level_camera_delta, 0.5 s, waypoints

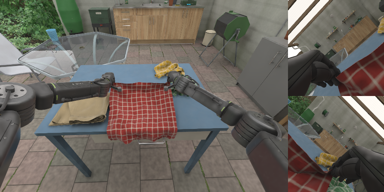R 154 450 631, -6 85 53, -10 -53 84, 0, tips 12 41 104, 19 44 106, 3 42 107, -11 39 102, -23 40 92. L -185 451 619, -1 85 53, 2 53 -85, 0, tips 10 -57 96, 17 -36 103, 4 -30 100, -11 -38 102, -23 -40 92. Base. Head 0 42. Camera 1355, 0 67 74, 100 0 0

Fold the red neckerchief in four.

R500507507500501500500t508539472i496473485m503485491r500500500l500500500 L500507506500499500501t508481484i498518489m501503498r500500500l500500500 B500500500
